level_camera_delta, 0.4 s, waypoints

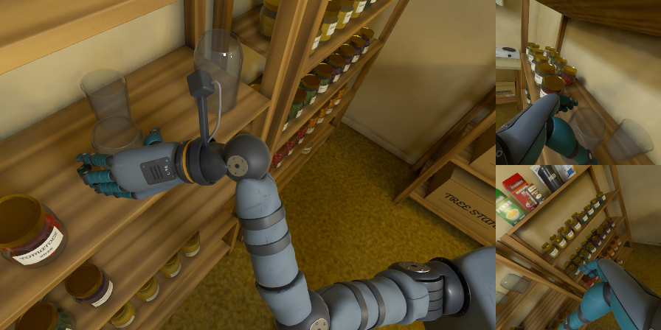R 626 307 415, -91 41 -3, 7 23 97, 96, tips 15 -12 123, 21 106 124, 4 106 125, -13 107 122, -28 104 102. L -145 401 298, -50 56 67, 80 0 60, 96, tips 15 12 123, 21 -106 124, 4 -106 125, -13 -107 122, -28 -104 102. Camera 1708, 12 81 57, 99 -14 0

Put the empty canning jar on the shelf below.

R501500499500500500500 L487517519500500500500
